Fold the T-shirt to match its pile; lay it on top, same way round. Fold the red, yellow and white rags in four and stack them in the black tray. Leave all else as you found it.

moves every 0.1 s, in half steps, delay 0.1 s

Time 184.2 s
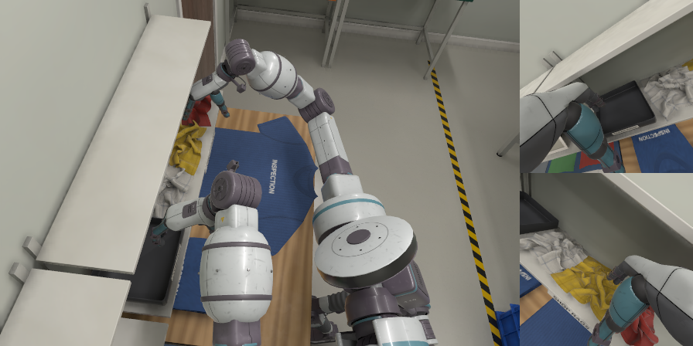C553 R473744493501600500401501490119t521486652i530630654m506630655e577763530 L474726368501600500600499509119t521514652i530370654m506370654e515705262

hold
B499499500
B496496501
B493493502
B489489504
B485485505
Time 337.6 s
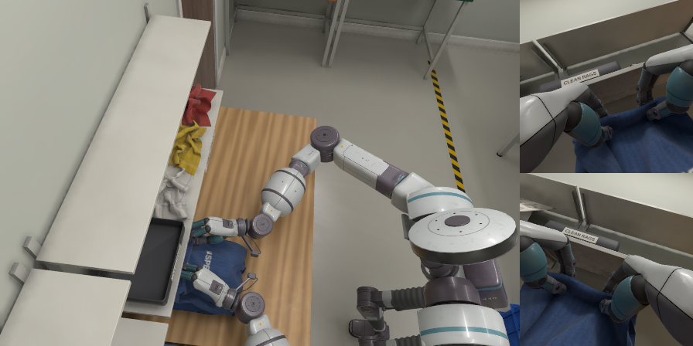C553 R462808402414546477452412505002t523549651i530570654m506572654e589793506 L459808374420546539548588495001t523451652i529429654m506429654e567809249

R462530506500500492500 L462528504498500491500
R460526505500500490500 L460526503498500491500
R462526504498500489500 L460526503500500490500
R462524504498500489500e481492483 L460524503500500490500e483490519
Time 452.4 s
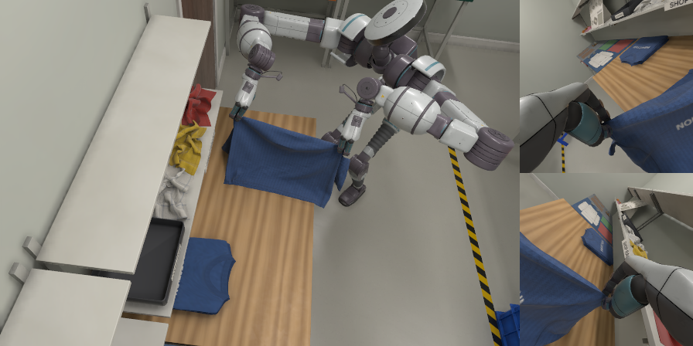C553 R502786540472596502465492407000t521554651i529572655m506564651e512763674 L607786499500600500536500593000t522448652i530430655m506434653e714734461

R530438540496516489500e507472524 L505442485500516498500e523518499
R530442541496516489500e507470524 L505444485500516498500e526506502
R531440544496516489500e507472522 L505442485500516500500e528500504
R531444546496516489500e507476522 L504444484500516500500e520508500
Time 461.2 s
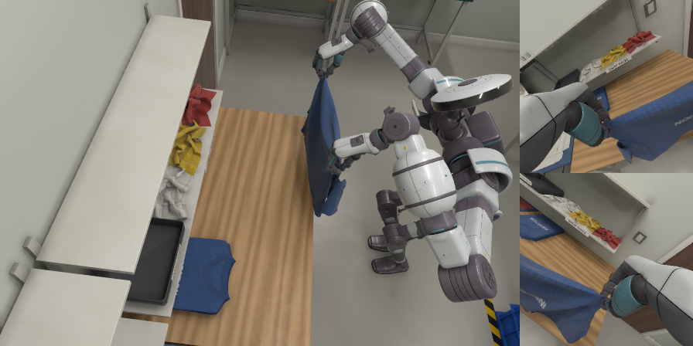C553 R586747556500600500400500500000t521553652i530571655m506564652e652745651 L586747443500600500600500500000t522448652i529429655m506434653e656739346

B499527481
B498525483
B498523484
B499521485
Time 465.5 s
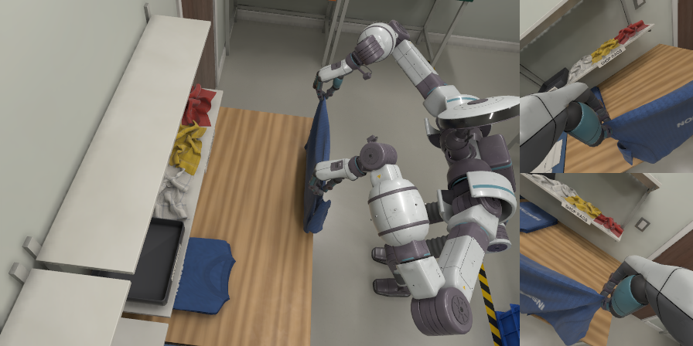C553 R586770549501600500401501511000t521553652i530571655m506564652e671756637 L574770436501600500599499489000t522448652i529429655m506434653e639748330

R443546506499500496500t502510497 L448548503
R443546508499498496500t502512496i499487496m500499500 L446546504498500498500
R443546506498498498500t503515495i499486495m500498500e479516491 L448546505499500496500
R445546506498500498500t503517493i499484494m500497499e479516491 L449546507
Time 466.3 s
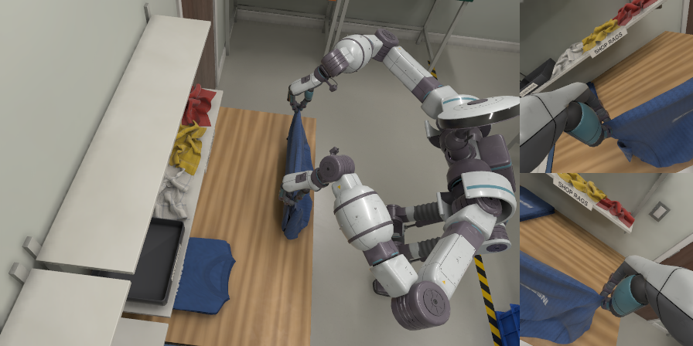C553 R564789551508600499401508510000t521554652i530571655m506562652e661762633 L553789438508600499599492490000t522448652i529429655m506434653e630755335

R447548507499500496500t503520492i499482493 L445548506499500494500
R447548507499500494500t503522491i498480492m501497499 L445548506499500494500
R445546506499500494500 L445546506501500496500
R447548507499500494500e470508479 L446546504499500496500
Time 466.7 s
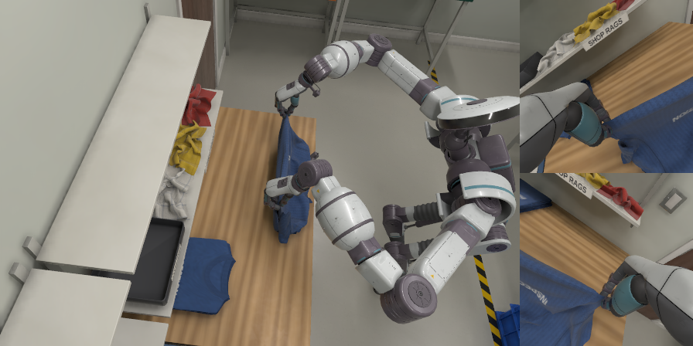C553 R552799553514599499401514509000t520554652i530571656m506562652e655767629 L541799439513599498599486490000t522448652i529429655m506434653e624757340

R448544505499500496500e472508479 L447544507499500494500
R449542507499500496500 L449542507499498494500
R449546507499500494500 L450546505499500496500
R447544507501500494500 L448544505499500496500
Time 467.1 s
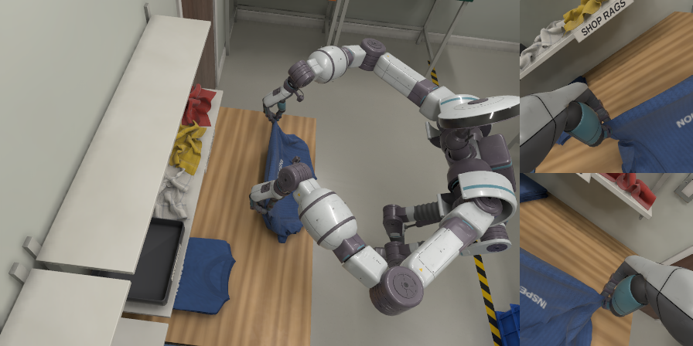C553 R540811554520598498402520509000t520554652i529571656m506562652e646770623 L529810440519598498598481490000t522448652i529429655m506434653e616761348

R450544505501500496500 L450544505499500494500
R450544503499500496500 L450544505499500494500e474508535
R452542506499502496500 L450542505499500496500
R452542506499502494500 L451540507501500496500
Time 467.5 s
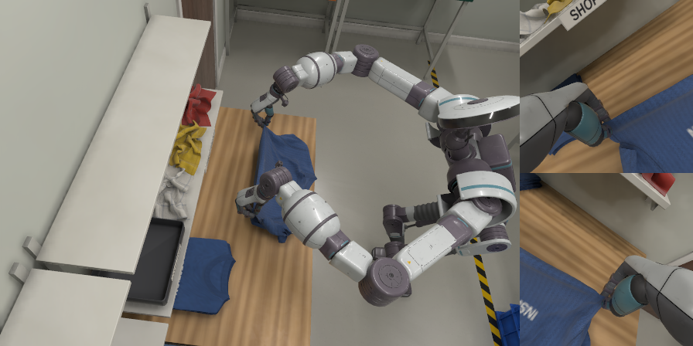C553 R529820555524597497403524510000t520554652i529571656m506562652e638774616 L518820441525597497596475490000t522448652i529429655m506434653e610764356

R452542506499500494500 L454542506499500496500
R452540506501500496500e465508465 L452538504499500496500
R456536506501500496500e467504466 L454536504499500496500
R458534505501500496500 L457534507499500496500
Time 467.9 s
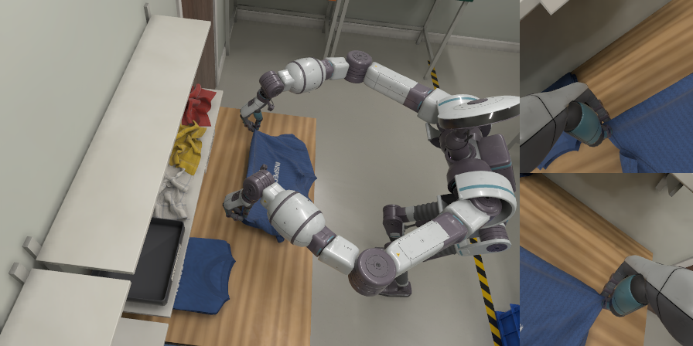C553 R519829556530595497405530510000t520554652i529571656m506562652e631776608 L508829442529596497595470490000t522448652i529429655m506434653e604768365

R460530503498500498500 L460530505501500496500
R462530504498500498500 L462530504500500498500e482508535
R462528504501500496500t504519492i500482493m500498499 L462528504498500498500
R465526502t504520492i500481493 L464524504498500498500
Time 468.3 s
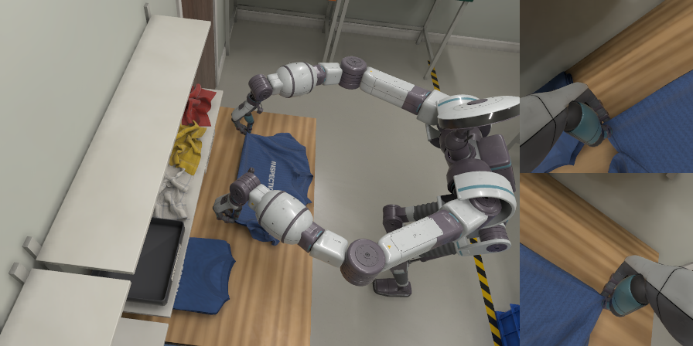C553 R511835557533594496406533509000t520554652i529571656m506562652e624779599 L499835443533594497594467490000t522448652i529429655m506434653e599771374

R466524505500500498500t504522491i500480492m500497498 L466524505498500498500
R468524505500500498500t504519492i499482493m500498499 L469522503500500498500
R473518502500500498500t503516494i499484494m500499500 L472518504500500498500
R477514503t503514495i499485495 L477516501
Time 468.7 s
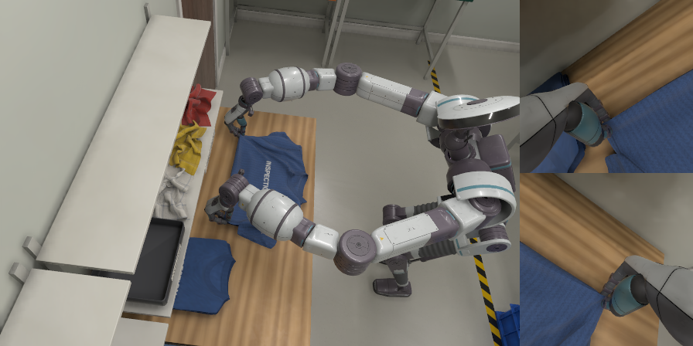C553 R505840558535594496407535509000t520554652i530571656m506562652e620781593 L493840443535594497593465490000t522448652i529429655m506434653e596773381

R483510502500500500500t503516494i499484494 L485510503
R489508502t502510497i499488496m500501500 L489506502498500500500
R496502501502500500500t502509497 L494502501
L498500502500500502500
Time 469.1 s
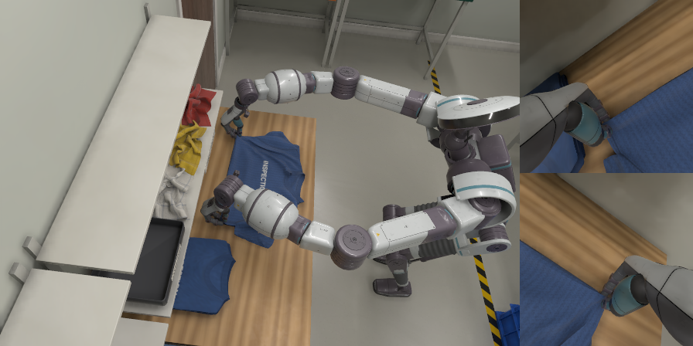C553 R501842558536593496407536509000t520554653i531571656m506563653e617781588 L490842444536593496593464490000t522448652i529429655m506434653e595775386

R500500500t502510497 L500500498
hold
hold
Rm500499500
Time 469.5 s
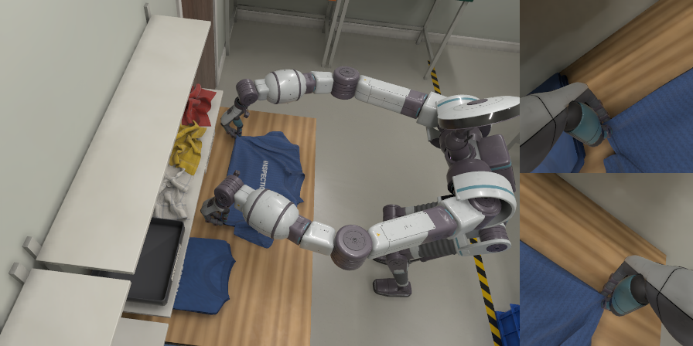C553 R501842558535593497407536509000t520554653i531571656m506563653e617781588 L490842444535594496593465491000t522448652i529430655m506434653e595775386

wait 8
Rt502508497i499489496m500501500 Lt502484493i500515494m500503498
Rt501501499i499494498m500504501 Lt501493498i501509497m500499500
Rt501494500i499499498m500507501 Lt500503501i501502499m500496501
Rt501492501i499500499 Lt499506502i501500500m500495502
Rt502492500m500506501 Lt499507501m500496501
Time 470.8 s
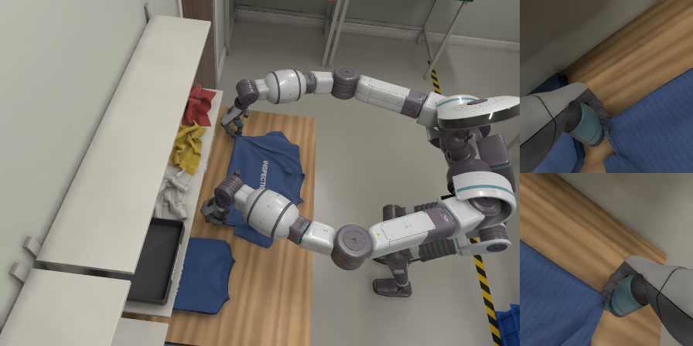C553 R501842558535593497407536509000t520552653i530570655m506566653e617781588 L490842444535594496593465491000t522449652i530430655m506433653e595775386

Rt501496501i500499500m500501501 Lt500505501m500498501
Rt500496500i500503500m500503501 Lt500504500i500497500m500497500
Rt500498500m500502500
Lt500501500
